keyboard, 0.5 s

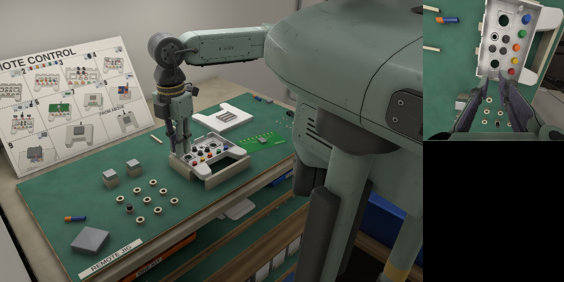R -90 467 716, 4 100 -2, 78 -5 -62, 20. Base. Camera 551, -1 53 85, 100 1 0

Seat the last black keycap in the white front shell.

> a67 f15 s101 i1 q23 j2
